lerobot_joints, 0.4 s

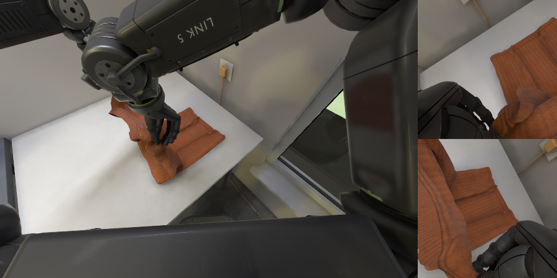R joints 132 -1 -106 104 -58 72 -58, 327 115 1031, -42 22 -88, 77 -42 -48, 0, tips 11 33 105, 22 40 105, 2 42 105, -10 38 102, -23 40 92. L joints 124 47 -121 87 114 -76 -3, 531 266 1035, -36 26 -90, -73 53 44, 0, tips 13 -34 105, 17 -49 104, 2 -43 107, -10 -39 102, -23 -40 91. Torso joints 668. Base. Head -3 56. Camera 124 -2 1326, 55 -3 -83, -5 -100 0
{"right_j1.pos": 131.6, "right_j2.pos": -1.5, "right_j3.pos": -105.6, "right_j4.pos": 104.3, "right_j5.pos": -58.1, "right_j6.pos": 72.4, "right_j7.pos": -57.5, "right_grip.pos": 0, "right_thumb_x.pos": 11.3, "right_thumb_y.pos": 32.8, "right_thumb_z.pos": 104.9, "right_index_x.pos": 22.2, "right_index_y.pos": 39.9, "right_index_z.pos": 104.9, "right_middle_x.pos": 2.2, "right_middle_y.pos": 41.9, "right_middle_z.pos": 105.0, "right_ring_x.pos": -10.3, "right_ring_y.pos": 38.4, "right_ring_z.pos": 102.5, "right_little_x.pos": -23.2, "right_little_y.pos": 40.1, "right_little_z.pos": 91.8, "left_j1.pos": 124.1, "left_j2.pos": 46.7, "left_j3.pos": -121.2, "left_j4.pos": 86.6, "left_j5.pos": 113.5, "left_j6.pos": -75.7, "left_j7.pos": -3.4, "left_grip.pos": 0, "left_thumb_x.pos": 13.4, "left_thumb_y.pos": -33.6, "left_thumb_z.pos": 105.0, "left_index_x.pos": 17.0, "left_index_y.pos": -49.2, "left_index_z.pos": 104.4, "left_middle_x.pos": 2.4, "left_middle_y.pos": -42.8, "left_middle_z.pos": 107.3, "left_ring_x.pos": -10.5, "left_ring_y.pos": -39.4, "left_ring_z.pos": 102.4, "left_little_x.pos": -23.4, "left_little_y.pos": -40.5, "left_little_z.pos": 91.5, "t1.pos": 667.7, "forward.pos": 0.0, "left.pos": 0.0, "turn_left.pos": 0.0, "pan.pos": -3.0, "tilt.pos": 56.1}

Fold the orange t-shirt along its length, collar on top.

{"right_j1.pos": 130.5, "right_j2.pos": -6.7, "right_j3.pos": -99.5, "right_j4.pos": 99.9, "right_j5.pos": -57.2, "right_j6.pos": 76.4, "right_j7.pos": -53.6, "right_grip.pos": 0, "right_thumb_x.pos": 14.6, "right_thumb_y.pos": 53.9, "right_thumb_z.pos": 96.0, "right_index_x.pos": 16.8, "right_index_y.pos": 29.9, "right_index_z.pos": 100.4, "right_middle_x.pos": 3.3, "right_middle_y.pos": 36.6, "right_middle_z.pos": 102.3, "right_ring_x.pos": -10.3, "right_ring_y.pos": 38.6, "right_ring_z.pos": 102.5, "right_little_x.pos": -23.3, "right_little_y.pos": 40.9, "right_little_z.pos": 91.8, "left_j1.pos": 130.7, "left_j2.pos": 52.5, "left_j3.pos": -125.9, "left_j4.pos": 90.7, "left_j5.pos": 114.4, "left_j6.pos": -79.4, "left_j7.pos": -6.0, "left_grip.pos": 0, "left_thumb_x.pos": 14.8, "left_thumb_y.pos": -53.4, "left_thumb_z.pos": 96.6, "left_index_x.pos": 16.9, "left_index_y.pos": -43.0, "left_index_z.pos": 102.3, "left_middle_x.pos": 4.1, "left_middle_y.pos": -32.6, "left_middle_z.pos": 102.0, "left_ring_x.pos": -10.5, "left_ring_y.pos": -39.9, "left_ring_z.pos": 102.5, "left_little_x.pos": -23.3, "left_little_y.pos": -40.4, "left_little_z.pos": 91.5, "t1.pos": 667.9, "forward.pos": 0.1, "left.pos": 0.0, "turn_left.pos": 0.0, "pan.pos": -3.0, "tilt.pos": 56.1}
